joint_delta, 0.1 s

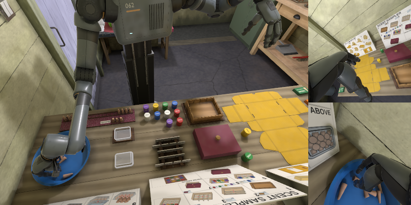R joints 12 23 9 69 -15 -83 87, 489 -568 862, 0 3 -100, -11 -99 -3, 9, tips 17 29 124, 25 64 125, 6 44 75, -13 40 66. L joints -25 60 57 126 -106 92 -167, 371 420 1226, 1 0 -100, -98 -17 -1, 96, tips 17 13 122, 29 -106 123, 6 -107 125, -18 -107 121. Torso joints 786. Base. Camera 796 -207 1551, -59 21 -78, 35 94 -1

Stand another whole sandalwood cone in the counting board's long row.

R508500493470496518511501t500500500i500500500m500500500r500500500 L500501499500500500500500 B500500500
